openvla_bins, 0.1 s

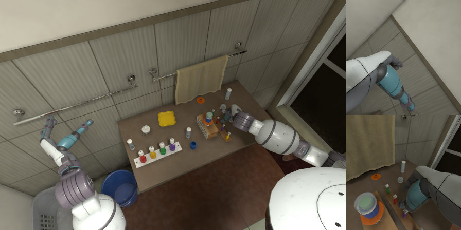R 314 13 1209, -34 34 88, 54 -69 48, 16, tips 22 32 153, 23 84 155, 9 54 93. L -367 26 701, 11 -75 65, 99 6 -11, 119, tips 21 13 152, 30 -130 154, 6 -130 154. Base. Camera 1106, -2 -57 -82

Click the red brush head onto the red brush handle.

128 129 130 128 128 128 34 128 128 128 128 128 128 128 128 128 128 128 128 128 128 128 255 128 128 128 128 128 128 128 128 128 128 128 128
